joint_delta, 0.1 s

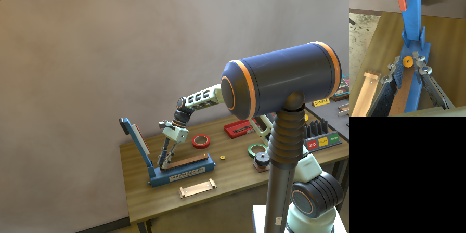R joints -33 51 15 74 31 64 70, 346 529 101, -48 43 -77, 67 74 -1, 21. Torso joints 244. Base. Camera -523 267 965, 81 16 -57, 11 -99 -13

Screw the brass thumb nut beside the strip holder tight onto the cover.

R512434503632571360543491 B500500500
